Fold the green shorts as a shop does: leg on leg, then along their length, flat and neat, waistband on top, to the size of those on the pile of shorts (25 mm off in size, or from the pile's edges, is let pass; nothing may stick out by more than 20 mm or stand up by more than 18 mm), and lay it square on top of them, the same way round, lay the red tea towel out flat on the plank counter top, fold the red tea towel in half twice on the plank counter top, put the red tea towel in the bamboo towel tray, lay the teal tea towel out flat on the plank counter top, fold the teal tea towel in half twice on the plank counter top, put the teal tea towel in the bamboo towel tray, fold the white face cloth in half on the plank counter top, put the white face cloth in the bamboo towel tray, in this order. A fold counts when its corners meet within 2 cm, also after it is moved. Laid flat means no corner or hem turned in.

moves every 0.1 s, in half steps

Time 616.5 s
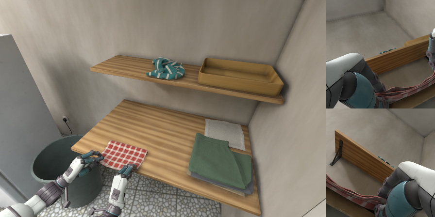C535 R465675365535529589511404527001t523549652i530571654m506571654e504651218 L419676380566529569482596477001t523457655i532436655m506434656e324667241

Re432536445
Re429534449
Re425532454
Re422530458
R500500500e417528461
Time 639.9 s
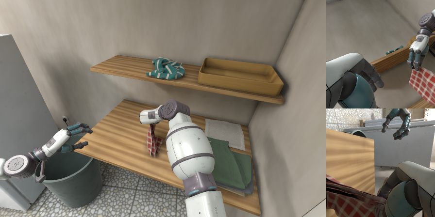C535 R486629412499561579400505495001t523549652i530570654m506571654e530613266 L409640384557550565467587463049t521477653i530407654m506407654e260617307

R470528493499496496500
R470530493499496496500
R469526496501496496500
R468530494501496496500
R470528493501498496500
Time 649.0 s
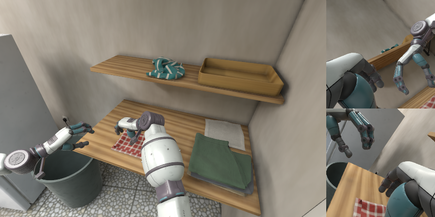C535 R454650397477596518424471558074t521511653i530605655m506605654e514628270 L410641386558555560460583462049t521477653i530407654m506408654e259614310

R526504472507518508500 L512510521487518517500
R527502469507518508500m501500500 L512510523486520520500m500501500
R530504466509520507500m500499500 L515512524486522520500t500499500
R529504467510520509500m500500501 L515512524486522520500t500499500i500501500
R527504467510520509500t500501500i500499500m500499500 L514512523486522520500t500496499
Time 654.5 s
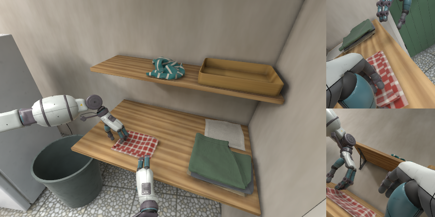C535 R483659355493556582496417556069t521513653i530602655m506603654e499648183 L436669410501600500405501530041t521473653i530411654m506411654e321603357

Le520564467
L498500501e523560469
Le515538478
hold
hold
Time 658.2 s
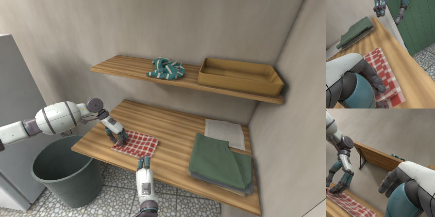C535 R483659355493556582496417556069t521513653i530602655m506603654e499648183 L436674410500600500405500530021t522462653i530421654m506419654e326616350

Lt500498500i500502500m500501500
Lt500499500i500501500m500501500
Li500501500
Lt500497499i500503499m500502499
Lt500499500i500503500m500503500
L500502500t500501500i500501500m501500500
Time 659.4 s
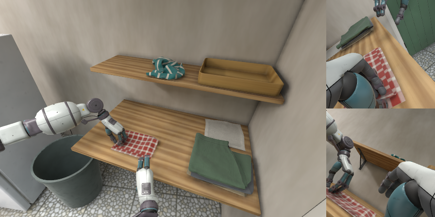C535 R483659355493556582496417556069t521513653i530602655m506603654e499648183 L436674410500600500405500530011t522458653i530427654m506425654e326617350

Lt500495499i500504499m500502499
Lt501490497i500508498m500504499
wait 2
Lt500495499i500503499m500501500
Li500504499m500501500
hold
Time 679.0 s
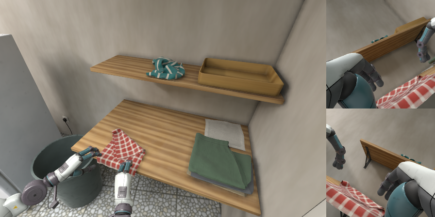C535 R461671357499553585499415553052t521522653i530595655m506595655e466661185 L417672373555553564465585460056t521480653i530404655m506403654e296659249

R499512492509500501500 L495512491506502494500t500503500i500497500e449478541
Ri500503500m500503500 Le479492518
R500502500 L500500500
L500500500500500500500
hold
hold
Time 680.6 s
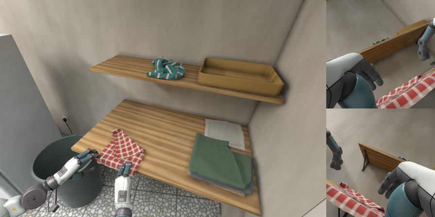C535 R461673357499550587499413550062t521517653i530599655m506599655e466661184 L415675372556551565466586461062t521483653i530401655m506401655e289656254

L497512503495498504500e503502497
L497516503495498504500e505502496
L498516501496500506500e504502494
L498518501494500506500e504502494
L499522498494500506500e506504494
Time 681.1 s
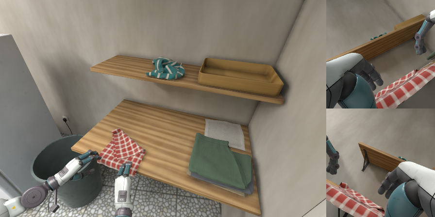C535 R461673357499550586499413550062t521517653i530599655m506599655e466661184 L415679373553556563463583457062t521483653i530401655m506401655e290657253

L499520498494500506500e508504493
L501520496494502506500e507504491
L502520495493502505500e507504491
L504520492493504505500e509504490
L504518492495504504500e507504491
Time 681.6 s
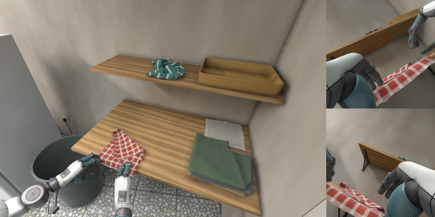C535 R461673357499550587499413550062t521517653i530599655m506599655e466661184 L415684371552562559458578454062t521483653i530401655m506401655e292658252

L505516490495506504500e506502492
L506514487497506503500e506502494
L509506488498506501500e506502494
L509506488498506501500
L509502490500508500500e506502494
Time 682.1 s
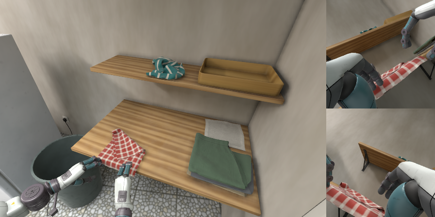C535 R461673357499550587499413550062t521517653i530599655m506599655e466661184 L417687368553565554455576454062t521483653i530401655m506401655e293658250

L507498491503508497500e511504488
L509496490502506495500
L507490491504504494500
R500498500 L507484495506504494500e507502491
L503486497506502494500e506502494
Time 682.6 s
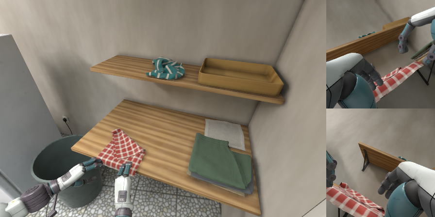C535 R461673357499550587499413550062t521517653i530599655m506599655e466661184 L419685366558561554455579459062t521483653i530401655m506401655e296659247

L501484502508500493500e506502494
L499486503507498491500e507504491
L498482505507498491500e508502493
L496484506506496494500e506502494
L494484508507496495500e507502495
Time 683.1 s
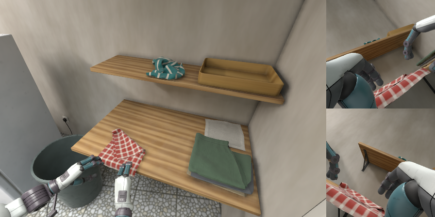C535 R461673357499550587499413550062t521517653i530599655m506599655e466661184 L419680367561553558461585463062t521483653i530401655m506401655e297659246

L493488509506494494500e506502494
L491488510506494494500e507502495
L493490509504494494500e504502494
L493492509505494496500e505502496
L493492509503494497500e505502496
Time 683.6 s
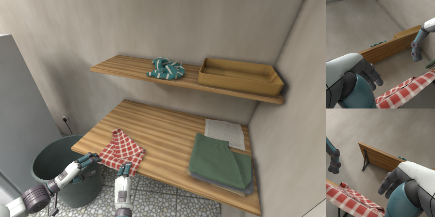C535 R461673356499550587499413550062t521517653i530599655m506599655e466661184 L417677370560548564467588465062t521483653i530401655m506401655e298660245

L492494507503494497500e504502494
L493496505e502502495
L495496504502496499500e503500497
L497496503
hold
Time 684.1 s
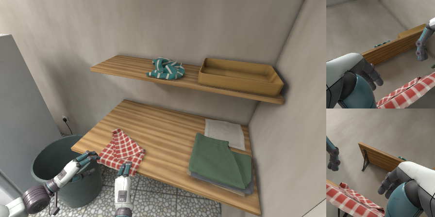C535 R461673357499550587499413550062t521517653i530599655m506599655e466661184 L415676371559546567470589466062t521483653i530401655m506401655e299660244

hold
hold
hold
R499506498504500499500 L500504500503500497500m500499500
R501512496508500499500t500499500i500501500m500501500 L498508501505500496500t500501500i500499500
R500520494513500500500 L498512501506500494500m500499500
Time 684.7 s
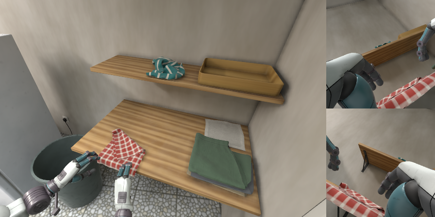C535 R461674356499548588499412548062t521517653i530599655m506599655e466661184 L415677371559544568471590467063t521484653i530401655m506401655e299660244

R502522493517500500500i500501500 L498514501510500492500t500501500m500499500
R502526495520500502500t500499500i500501500m500501500 L497520499511500490500t500501500i500499500m500499500
R503528497522500501500i500502500 L498520501513500489500t500501500m500498500
R503526501522500501500t500498500m500502500 L499520504513500489500t500502500i500498500
R503524508519500500500 L499518509511500490500
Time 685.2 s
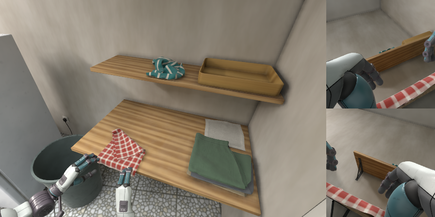C535 R461679355499532595500405532065t521515653i530601655m506601655e465662186 L414681372562531572479595477066t521485653i530399655m506399655e302661246

R504516511515500499500i500501500 L500514511509500490500m500499500
R505512509508500499500 L501510510508500493500
R504506505504500501500 L502506506
hold
hold
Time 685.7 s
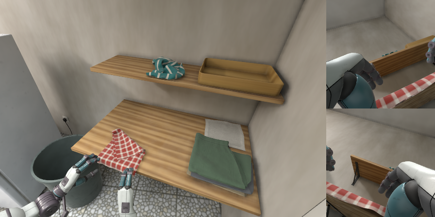C535 R462682357499524597500403524067t521514653i530602655m506602655e465663191 L415683374564524573484597482068t521486653i530398655m506398655e304662249

hold
hold
R501500504 L502500506
R503500509 L503500509
R505500515 L505500515
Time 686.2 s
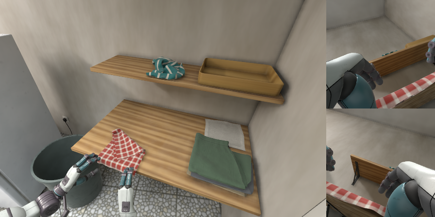C535 R463682358499524597500403524067t521514653i530602655m506602655e465663192 L415683375564524573484597482068t521486653i530398655m506398654e305662250

R507500519 L507500519
R509500525 L509500525
R510498528 L509500526
R508500529 L510498528
R507500527 L509498526
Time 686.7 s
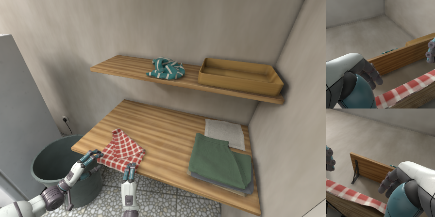C535 R465682365499524597500403524067t521514653i530602655m506602655e467664198 L417682381564524573484597482068t521486653i530398655m506398655e308663256

R509498525 L509498525
R508494523 L508494523
R505484513 L505486513
R501478504 L501478502
R498478488 L497476491
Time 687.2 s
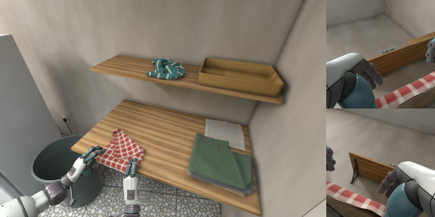C535 R466678368499524597500403524067t521514653i530602655m506602655e468664201 L419679385564524573484597482068t521486653i530398655m506398655e309664259

R493478481 L493480481
R493480479 L493480479
R495478485 L494476483
R497478491 L497478491
R498478494 L498480494
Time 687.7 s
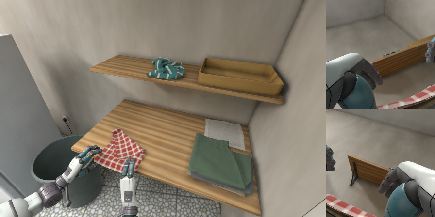C535 R465673365499524597500403524067t521514653i530602655m506602655e467663196 L417674381564524573484597482068t521487653i530398655m506398655e306663254

R501484497 L499482498
R501488497 L500486500
R500492500
hold
hold
hold
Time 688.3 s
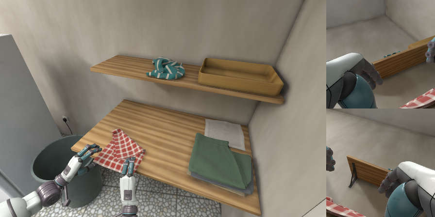C535 R465670364499524597500403524067t521514653i530602655m506602655e467663195 L417671381564524573484597482068t521487653i530398655m506398654e305663254

R500502500t500501500i500499500 L499502498t500499500
R499504498t501505500i500497500m500498500 L499504498t500495500i500503500m500502500
R499506498t500502500i500499500 L499506498t500498500i500501500
R499506498t500504500i500496500m500495500 L500504500t500496500i500504500m500505500
R502506499t500504500i500495500m500495500 L500506500t500496500i500505500m500505500
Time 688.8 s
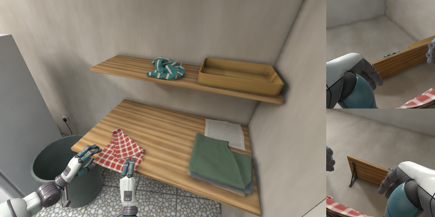C535 R465672364499524597500403524060t521518653i530599655m506598655e467663195 L417672381564524573484597482061t521483653i530401655m506401655e305663254

R502504499i500495500m500495500 L498506501t500496500i500505500m500505500
R499504498t500504500i500495500m500495500 L497506499t500496500i500505500m500505500
R499504498t500504500i500495500m500495500 L499504498t500496500i500505500m500505500
R499506498t500504500i500495500m500495500 L499506498t500496500i500506500m500505500
R500506500t500504500i500495500m500495500 L500506500t500496500i500506500m500505500
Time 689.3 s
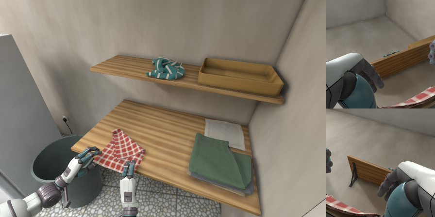C535 R465673363499524597500403524046t522524653i530590655m506590655e467663195 L417674380564524573484597482047t522477653i530410655m506410655e305663254

R500506500t500504500i500496500m500496500 L498506501t500496500m500505500
R499506498t500504500i500495500m500495500 L500504500t500496500i500504500m500505500
R501506497t500505500i500496500m500496500 L499504498t500495500i500504500m500504500
R501506497t500505500i500495500m500496500 L499506498t500495500i500505500m500504500
R502506499t500505500i500496500m500496500 L497506499t500495500i500504500m500504500
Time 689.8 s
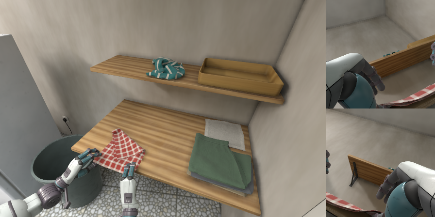C535 R465674363499524597500403524032t522531654i530583655m506583655e467663195 L416675380564524573484597482033t522470653i530417655m506417655e305663254

R499506498t500505500i500496500m500496500 L499506498t500495500i500504500m500504500
R499506498t499505500i500496500m500496500 L499506498t500495500i500504500m500504500
R499506498t499505500i500496500m500496500 L499506498t500495500i500504500m500504500
R499506498t500505500i500496500m500496500 L498506501t499495500i500504500m500504500
R500506500t500504499i500496499m500498499 L498506501t499495500i500504500m500504500
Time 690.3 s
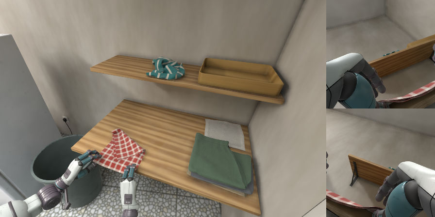C535 R465676363499524597500403524018t521538654i530577655m506577655e467663195 L416677380564524573484597482019t521463654i530423655m506423655e305663254

R500506500t501510497i500493498m500496499 L500506500t500495500i500504500m500504500
R499506498t500503500i500497500m500497500 L499506498t500497499i500503499m500501499
R499506498t500501501i500498501m500496501 L499506498t501491498i500507498m500503499
R499506498t499500502i500498501m500496501 L499506498t500497500i500503500m500503500
R500506500t500503500i500495500m500495500 L499506498t500498501i500503501m500504501
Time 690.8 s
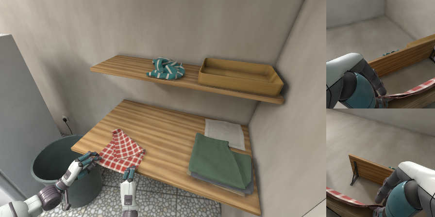C535 R465677362499524597500403524008t521543654i530571655m506572655e467663195 L416678379564524573484597482006t522455653i530430654m506428654e306663254

R501506497t500506500i500494500m500494500 L500506500t499498501i500502501m500504501
Rt500506500i500494500m500494500 Lt500496500i500505500m500505500
Rt500505500i500494500m500494500 Lt500494500i500506500m500506500
R500500500t500506499i500493499m500494499 Lt500495500i500506500m500506500
Rt500506499m500494499 Lt500493500i500507499m500506500
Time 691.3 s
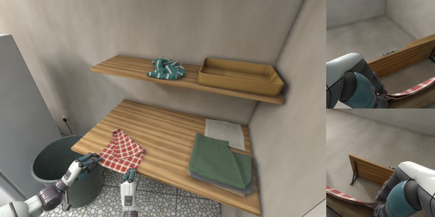C535 R465678362499524597500403524000t521546654i530566656m506564655e467663195 L416679379564524573484597482000t521454655i530434656m506434656e306663254

Rt501511497i499491497m500496498 Lt500492498i500507498m500504499
Rt501519494i499487495m501494497 Lt501483495i499512496m501507497
Rt502525492i499483494m501492496 Lt502476491i499516494m501509495
Rt502524492 Lt502474491i499516494
hold
hold
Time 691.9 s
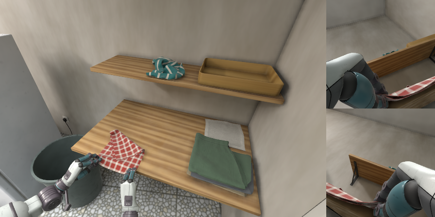C535 R465678362499524597500403524000t522547654i531565656m506564656e467663195 L416679379564524573484597482000t522453655i531436655m506438654e306663254

hold
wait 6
R501490502498500501500 L500490500
R501478502496500501500 L501476502496500501500
R501462504494500502500 L501460504494500502500
R502450506494500502500 L501450504492500503500
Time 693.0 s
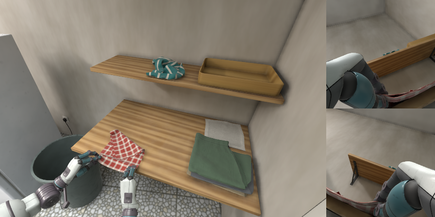C535 R465673363498527596501404527000t521547654i531565656m506564656e467663194 L416673380564527572483596479000t522453655i531436655m506439654e304662253

R503438508491500503500 L502440506490500501500
R503432509487500505500 L503434509486500503500
R505428513485500505500 L504430511485500505500
R505430513485500505500 L504430511485500505500
R505430513485500505500 L505430513485500505500
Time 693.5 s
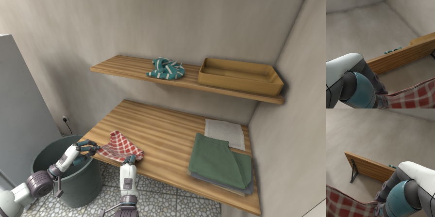C535 R466656366497539592505408539000t521547654i531565656m506564656e468662192 L417657382563538568479592467000t523453655i531436655m506439654e302662253

R505430513485500505500 L505428513485498505500
R507428514485500505500 L503428514485498505500
R505428513485500505500 L504430511485500505500
R505428513483500506500 L505428513485500505500
R505428515483500506500 L505428515483500506500
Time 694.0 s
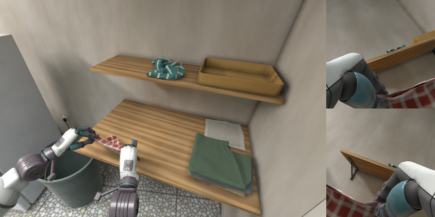C535 R467638369494551586509415552000t521547654i531565656m506564656e469663199 L418639386560551562475585455000t523453655i531436655m506439654e306663257

R505430513483500506500 L505430513483500506500
R505430513483500506500e498508556 L503430514483500506500
R506430511482500504500 L502430512483498506500e539508544
R504428511482500504500 L503428509483498506500e543506551
R503428509483500506500 L503428508483500506500e539500556
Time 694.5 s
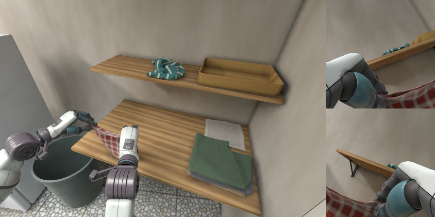C535 R468620372491564577513424564000t521547654i531565656m506564656e470665214 L419621388557563553471576442000t523453655i531436655m506439654e314664268

R503428508485500505500 L502428506483500506500e532496567
R502430506485500505500 L500430506485500505500
R502430506483500506500 L500430506485500505500
R502426506483500506500 L502428506485500505500
R502430506483500506500 L502430506483500506500
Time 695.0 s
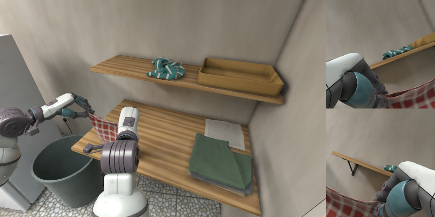C535 R468604373488572568517434573000t521547654i531565656m506564656e476662235 L419605389554571545467567433000t523453655i531436655m506439654e322661288

R501436504484500503500 L501436504485498505500
R501442504488500502500 L499442503487500505500
R501456502491500503500 L501456502491500503500
R500468500492500503500 L501468502492500503500
R500482500 L500484500
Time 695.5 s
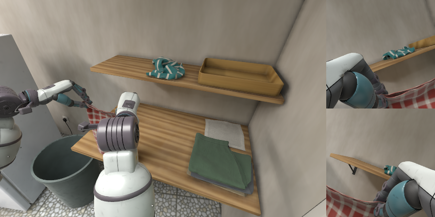C535 R468591373486579560519443580000t521547654i531565656m506564656e482656252 L419591390551578536465558426000t523453655i531436655m506439654e328656305

hold
hold
L500498500
hold
hold
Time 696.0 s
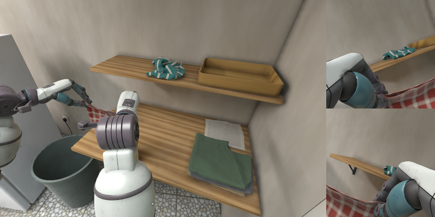C535 R468590373486579560519443580000t521547654i531565656m506564656e483655254 L419591390551578536465558426000t523453655i531436655m506439654e329655306

hold
L501500502
hold
hold
hold
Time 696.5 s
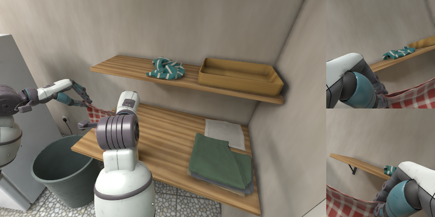C535 R468590373486579560519443580000t521547654i531565656m506564656e483655253 L419591390551578536465558426000t523453655i531436655m506439654e329655306

hold
hold
hold
hold
hold
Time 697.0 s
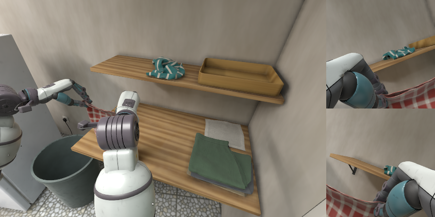C535 R468590373486579560519443580000t521547654i531565656m506564656e483655253 L419591390551578536465558426000t523453655i531436655m506439654e329655306

hold
hold
hold
hold
hold
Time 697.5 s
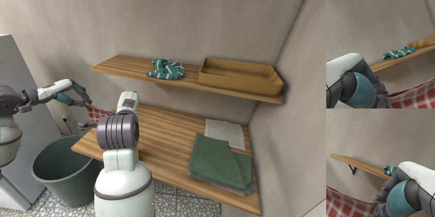C535 R468590373486579560519443580000t521547654i531565656m506564656e483655253 L419591390551578536465558426000t523453655i531436655m506439654e329655306

hold
hold
hold
hold
hold
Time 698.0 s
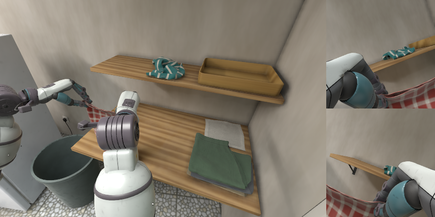C535 R468590373486579560519443580000t521547654i531565656m506564656e483655253 L419591390551578536465558426000t523453655i531436655m506439654e329655306

hold
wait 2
R500510500 L500510500
R500520500 L500520500
R501530502 L501530502
R503532508 L503532508
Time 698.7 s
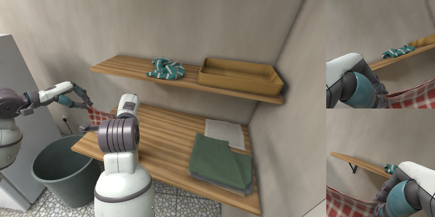C535 R468594373486579560519443580000t521547654i531565656m506564656e482656251 L419595390551578536465558426000t523453655i531436655m506439654e328656303

R508534523 L508532523
R513528538 L513528538
R517524549 L517526549
R518524551 L518526551
R517522549 L518520551
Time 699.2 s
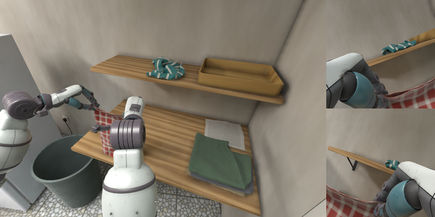C535 R471600381486579560519443580000t521547654i531565656m506564656e482656251 L422601398551578536465557426000t523453655i531436655m506439654e328656304

R517520547 L517518549
R517520547 L515518548
R517520549 L515520548e519496512
R517522547 L517522547e519496512
R516524545 L517524547
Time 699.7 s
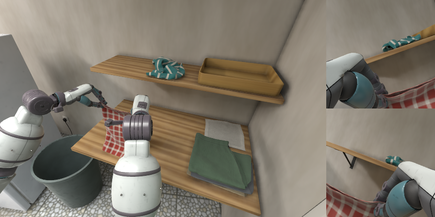C535 R476607395486579559519443580000t521547654i531565656m506564656e482655256 L427607412551578536465557426000t523453655i531436655m506439654e332654308

R516524545 L514524546
R514526546 L514524546
R514528546 L513528544
R515528543 L515528543
R517528543 L515528543
